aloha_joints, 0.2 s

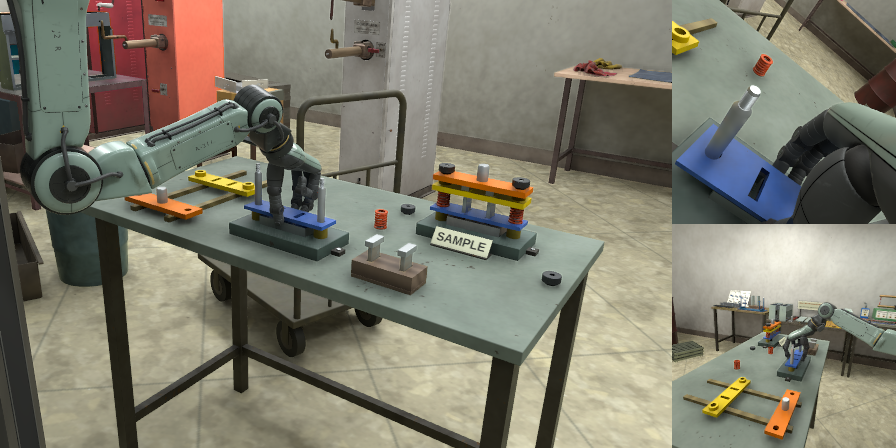R joints -21 -10 119 13 -74 -21, 437 206 60, 0 0 -100, 74 68 0, 45, tips 20 21 149, 31 85 150, 8 85 150, -13 52 67. Torso joints 708. Base. Camera 218 -998 507, 24 90 -36, 97 -24 4
[-0.374, -0.178, 2.078, 0.223, -1.296, -0.361, 0.39, 0.020, 0.021, 0.149, 0.031, 0.085, 0.150, 0.008, 0.085, 0.150, -0.013, 0.052, 0.067, 0.708, 0.000, 0.000, 0.000]

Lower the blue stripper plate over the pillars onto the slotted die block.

[-0.375, -0.179, 2.077, 0.221, -1.296, -0.360, 0.40, 0.020, 0.021, 0.149, 0.031, 0.086, 0.150, 0.008, 0.086, 0.150, -0.013, 0.052, 0.067, 0.708, 0.000, 0.000, 0.000]
